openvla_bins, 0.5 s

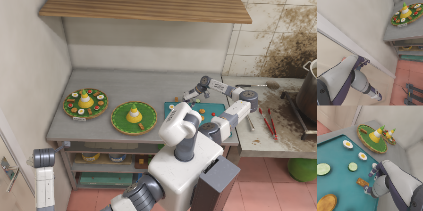R 193 7 1781, -4 73 68, -100 0 -6, 18, tips 15 24 124, 15 70 125, 6 44 74, -10 41 66, -21 39 59. L -493 275 1174, -4 73 68, 72 50 -49, 96, tips 15 12 123, 21 -106 124, 4 -106 125, -13 -107 122, -28 -104 102. Base. Camera 1268, 4 -73 -68

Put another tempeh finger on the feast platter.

129 135 135 126 128 128 48 128 128 128 128 128 128 128 128 128 128 128 128 128 128 128 128 128 128 128 128 128 255 128 128 128 128 128 128 128 128 128 128 128 128 128 128 128 128 128 128
